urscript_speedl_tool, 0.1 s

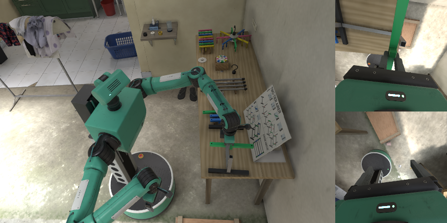R -180 1085 412, 0 100 0, -32 0 -95, 110. L 205 1084 684, 0 100 0, -13 0 -99, 19. Base. Camera 1340, -8 75 66, 99 11 0

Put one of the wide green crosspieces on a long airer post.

speedl(in_tool([0.000, 0.000, 0.000, 0.00, 0.00, 0.00]), a=5) # right
rq_move(0) # right
speedl(in_tool([0.003, 0.068, 0.012, 0.00, 0.00, 0.00]), a=5) # left
rq_move(255) # left
set_base([0.000, 0.000, 0.00])
